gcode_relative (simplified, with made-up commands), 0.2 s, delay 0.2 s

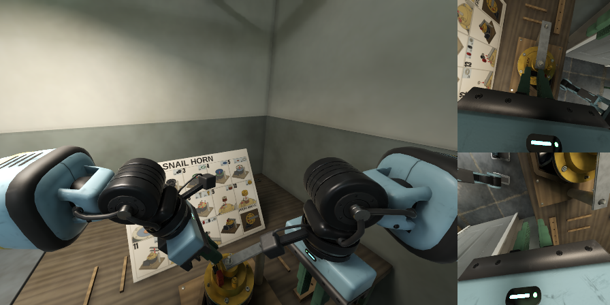R 398 -139 141, 0 0 -100, 92 39 0, 18. L 463 31 160, 21 -48 -85, -91 -41 0, 14. Base. Camera 219 0 466, 94 0 -34, 0 -100 0

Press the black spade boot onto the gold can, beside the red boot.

T2 G91 G1 X0.1 Y0.4 Z-0.8 A0.0 B0.0 C0.0 S0.0
